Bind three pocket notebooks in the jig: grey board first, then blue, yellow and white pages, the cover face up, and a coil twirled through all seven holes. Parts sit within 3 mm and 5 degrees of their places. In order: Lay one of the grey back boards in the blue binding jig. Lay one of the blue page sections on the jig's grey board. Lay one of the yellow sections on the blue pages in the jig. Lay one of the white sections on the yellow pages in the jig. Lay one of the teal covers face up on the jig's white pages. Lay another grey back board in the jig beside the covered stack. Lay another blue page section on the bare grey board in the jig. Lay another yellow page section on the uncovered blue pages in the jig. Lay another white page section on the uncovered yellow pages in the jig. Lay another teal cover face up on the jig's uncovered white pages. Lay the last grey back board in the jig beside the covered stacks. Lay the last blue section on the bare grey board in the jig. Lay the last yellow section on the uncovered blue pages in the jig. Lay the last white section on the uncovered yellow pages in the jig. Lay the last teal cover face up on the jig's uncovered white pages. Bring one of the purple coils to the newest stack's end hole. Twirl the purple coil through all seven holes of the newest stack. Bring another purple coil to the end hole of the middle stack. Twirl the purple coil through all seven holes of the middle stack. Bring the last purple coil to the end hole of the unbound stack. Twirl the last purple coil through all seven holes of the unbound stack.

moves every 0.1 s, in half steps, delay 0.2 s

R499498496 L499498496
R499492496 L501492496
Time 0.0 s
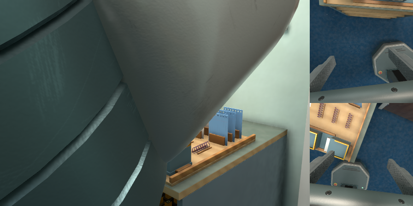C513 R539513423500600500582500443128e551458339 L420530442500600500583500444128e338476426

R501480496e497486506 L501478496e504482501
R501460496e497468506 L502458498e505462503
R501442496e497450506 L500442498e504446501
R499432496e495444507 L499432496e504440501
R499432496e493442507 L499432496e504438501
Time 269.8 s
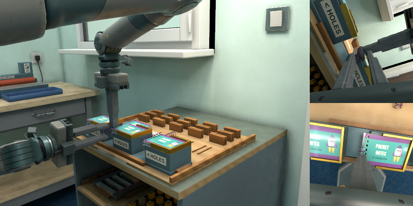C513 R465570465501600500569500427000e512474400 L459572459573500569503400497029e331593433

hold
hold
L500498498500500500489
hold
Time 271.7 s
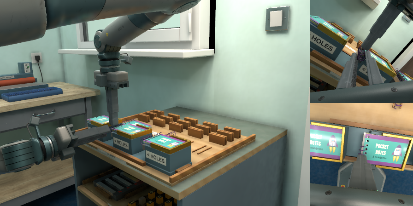C513 R465568465501600500569500427000e512473400 L460572460573500569558447438019e335591446

L500498500609500600500e530484554
L502498500609500602500
L502500500609500602500e531482552
L502500500609500602500
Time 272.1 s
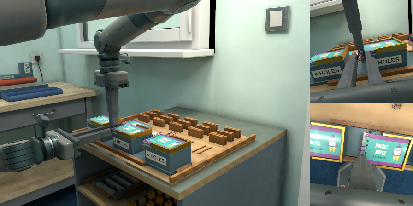C513 R465569465501600500569500427000e512473400 L460572460573500568566526430019e338588455

L500498500609500600500e533480550
L500498500609500600500
L500498500609500600500e535478548
L502498500607500600500
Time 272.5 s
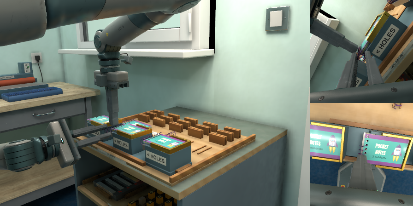C513 R465569465501600500569500427000e512473400 L460572460573500569532588466019e343585462

L502498498609500600500e537476545
L502498498609500600500
L500498500609500602500e539474545
L500498500609500602500
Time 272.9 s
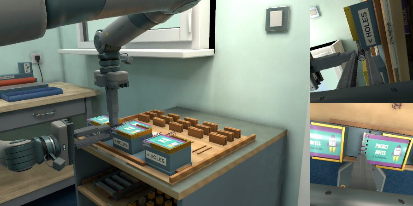C513 R465568465501600500569500427000e512473400 L460572460573500569478595523019e348582469

L500498500609500602500e540472543
L502498500609500600500
L502498500609500600500e542470541
L502498500607500600500
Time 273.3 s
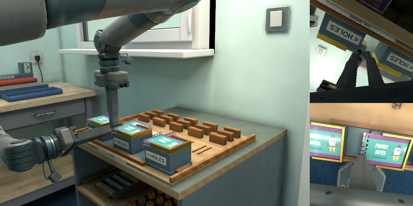C513 R465569465501600500569500427000e512473400 L460572461572500569437541566019e354578476

L500498500607500600500e546466540
L500498498607500602500
L502498498609500602500
L502498498605500599500e549464536
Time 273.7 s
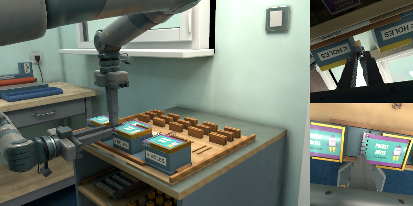C513 R465569465501600500569500427000e512473400 L461572461572500569436462567019e361573482

L502498500586500581500
L500498500563500560500
L500498498537500535500
hold
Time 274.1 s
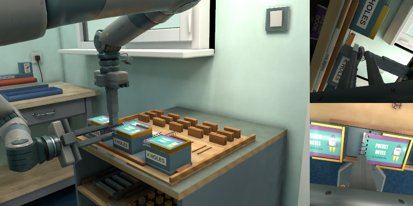C513 R465568465501600500569500427000e512473400 L461572461572500569471410531019e367568486

hold
hold
hold
hold
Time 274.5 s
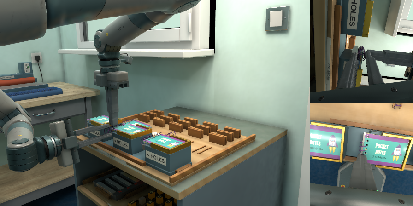C513 R465569465501600500569500427000e512473400 L461572461573500569481404520019e368568487

R500498498500500500540 L500498498500500500516
hold
hold
hold
R502498500 L497498496483500482500
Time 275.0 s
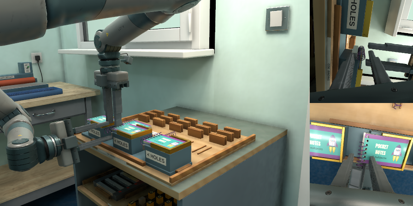C513 R465568465501600500569500427040e512473400 L461572461573500569481404520035e368568487

R505496503 L497498494451500452500e476516487
R509494505498500502500 L495498491419500424500
R511492507 L493498491401500409500e455534470
R509494505 L492498489395500401500e453534466
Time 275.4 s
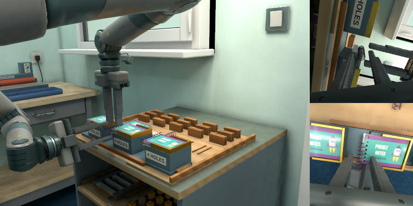C513 R465568465500600500569500428040e512473400 L461572461573500569463415539035e366570485

L493496491393500400500e455532466
L493496493393500398500e455530464
R500498500 L493496495391500398500e457528466
L495496497391500398500
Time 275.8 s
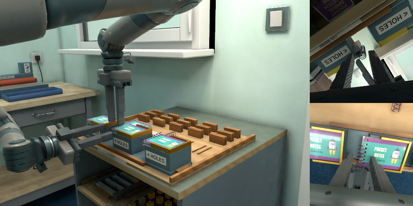C513 R467568466499600499569500427040e512473400 L460572459573500569433480571035e358575479

L498496498391498398500e461524465
L498496500393498398500
L496496501393498400500e463520467
L496498501393500400500
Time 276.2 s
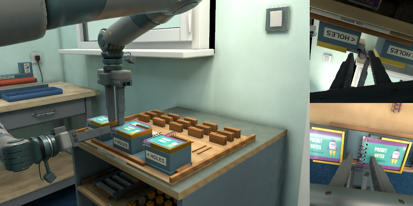C513 R467568466500600499569500427040e512473400 L459571459572500569444558559035e351580473

L494500503391500398500e463518469
L496502503391500398500
L496502503391500398500e467518464
L496502501391500398500
